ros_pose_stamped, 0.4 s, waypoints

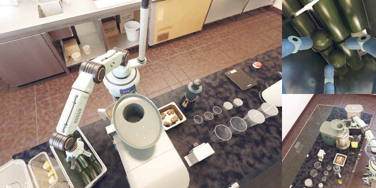R 468 -444 81, 0 -1 -100, -68 -74 0, 59, tips 0 -38 139, 32 19 139, -32 19 139. Camera 790 -197 967, -52 23 -83, 42 91 -1
pose: {position: {x: 0.4675, y: -0.4444, z: 0.0806}, orientation: {x: 0.932, y: -0.363, z: 0.000, w: 0.003}}
gripper: {position: 0.0589}
thumb: {thumb_x: 0.0000, thumb_y: -0.0375, thumb_z: 0.1388}
index: {index_x: 0.0321, index_y: 0.0188, index_z: 0.1388}
middle: {middle_x: -0.0324, middle_y: 0.0190, middle_z: 0.1390}

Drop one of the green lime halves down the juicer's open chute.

pose: {position: {x: 0.4831, y: -0.4344, z: 0.0607}, orientation: {x: 0.932, y: -0.363, z: 0.001, w: 0.002}}
gripper: {position: 0.0590}
thumb: {thumb_x: 0.0000, thumb_y: -0.0376, thumb_z: 0.1387}
index: {index_x: 0.0318, index_y: 0.0186, index_z: 0.1384}
middle: {middle_x: -0.0321, middle_y: 0.0187, middle_z: 0.1386}
